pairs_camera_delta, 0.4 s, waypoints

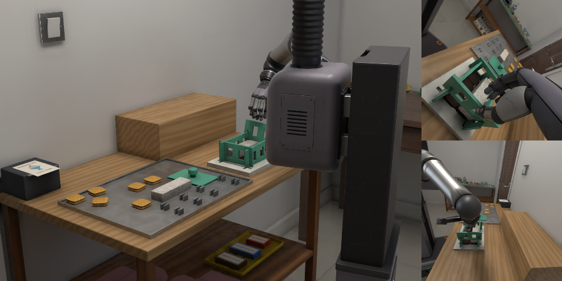R 169 -80 1873, -5 97 25, -56 19 -81, 22, tips 13 22 105, 18 56 105, 4 56 105, -10 57 102. Base. Camera 1421, -1 -95 -30

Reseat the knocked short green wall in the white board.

position x=-1 y=+25 z=+6 rotation rx=-1.3 ry=-1.9 rz=+0.8 grip=+1 thumb thumb_x=+0 thumb_y=+0 thumb_z=+0 index index_x=+0 index_y=+0 index_z=+0 middle middle_x=+0 middle_y=+0 middle_z=+0 ring ring_x=+0 ring_y=+0 ring_z=+0 | base forward=+0 left=+0 turn_left=+0.0
